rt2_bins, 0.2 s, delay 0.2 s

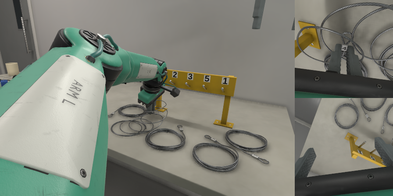R 656 -224 364, 0 0 -100, 0 100 0, 110. L 887 74 36, 44 -5 -89, -61 71 -35, 10. Camera 171 196 333, 94 -14 -32, -14 -99 2

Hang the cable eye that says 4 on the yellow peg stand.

0 128 128 128 128 128 128 0 123 127 138 109 129 152 254
